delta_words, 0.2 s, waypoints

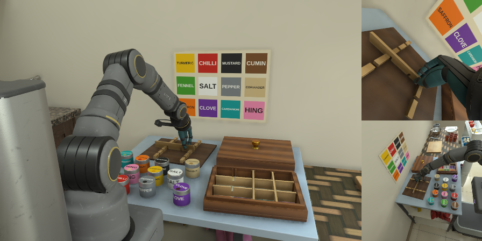R 6 444 1062, 2 100 5, 39 -5 92, 0, tips 13 32 105, 18 45 104, 4 45 102. Base. Camera 478, -1 30 95, 100 3 0

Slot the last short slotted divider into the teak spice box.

R right 0 close 1t501514494i499493497m500494496 B500500500
